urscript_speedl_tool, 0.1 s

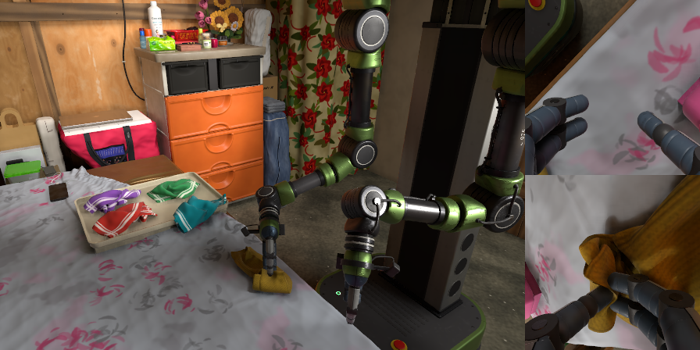R 19 680 833, 1 75 -66, -1 66 75, 0, tips 0 -8 145, 12 4 146, -12 4 147. L 196 600 611, 0 100 0, -27 0 -96, 45, tips 0 32 146, 12 -30 146, -12 -30 147. Base. Camera 1192, 0 41 91, 100 0 0

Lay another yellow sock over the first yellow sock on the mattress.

speedl(in_tool([0.003, 0.002, -0.003, 0.03, -0.04, -0.01]), a=5) # right
rq_move(255) # right
set_thumb([0.000, 0.000, 0.000]) # right
set_index([0.000, 0.000, 0.000]) # right
set_middle([0.000, 0.000, 0.000]) # right
speedl(in_tool([0.000, 0.000, 0.000, 0.00, 0.00, 0.00]), a=5) # left
rq_move(164) # left
set_thumb([0.000, 0.000, 0.000]) # left
set_index([0.000, 0.000, 0.000]) # left
set_middle([0.000, 0.000, 0.000]) # left
set_base([0.000, 0.000, 0.00])
